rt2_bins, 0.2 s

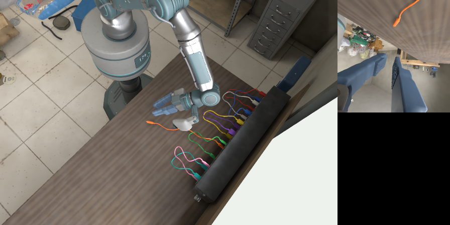R 428 -296 143, -69 -54 -48, 55 -82 13, 19. Base. Camera 658 -610 1067, -18 34 -92, 87 50 1

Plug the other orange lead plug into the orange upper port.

0 114 120 110 133 116 97 201 128 128 128
